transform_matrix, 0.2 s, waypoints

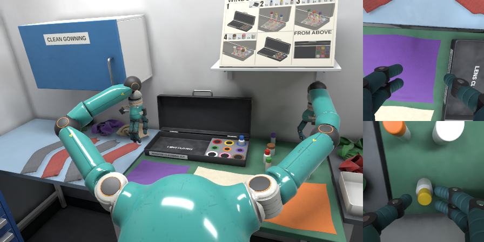R 603 -524 71, 0 0 -100, 22 98 0, 32, tips 0 -25 145, 12 24 146, -12 24 146. L 472 237 168, 0 0 -100, 98 -22 0, 59, tips 0 39 145, 12 -38 147, -12 -37 146. Base. Camera -530 -111 698, 90 14 -42, 12 -99 -8
right matrix: -0.975 0.221 0.003 0.603 0.221 0.975 0.003 -0.524 -0.002 0.004 -1.000 0.071; gripper: 0.032; thumb: 0.000 -0.025 0.145; index: 0.012 0.024 0.146; middle: -0.012 0.024 0.146
left matrix: 0.219 0.976 0.003 0.472 0.976 -0.219 -0.002 0.237 -0.001 0.003 -1.000 0.168; gripper: 0.059; thumb: 0.000 0.039 0.145; index: 0.012 -0.038 0.147; middle: -0.012 -0.037 0.146
base: 0.000 0.000 0.000

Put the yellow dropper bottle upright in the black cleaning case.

right matrix: -0.975 0.221 0.004 0.602 0.221 0.975 0.004 -0.525 -0.003 0.005 -1.000 0.068; gripper: 0.028; thumb: 0.000 -0.023 0.145; index: 0.012 0.022 0.147; middle: -0.012 0.022 0.147
left matrix: 0.218 0.976 0.003 0.472 0.976 -0.218 -0.001 0.237 -0.001 0.003 -1.000 0.168; gripper: 0.060
